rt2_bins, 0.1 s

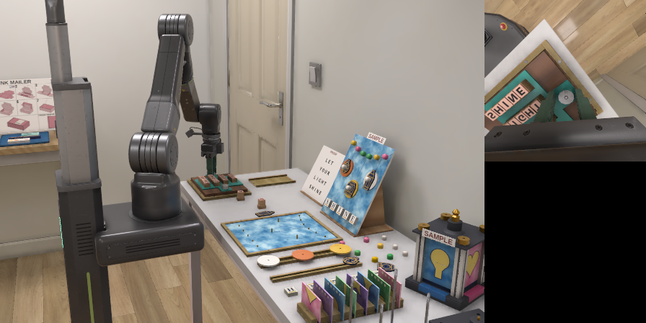R 348 386 40, 0 0 -100, 57 82 0, 32. Base. Camera -216 -1478 653, 33 90 -28, 94 -35 -1

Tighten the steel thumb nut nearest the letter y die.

0 128 128 130 128 128 128 165 128 128 128
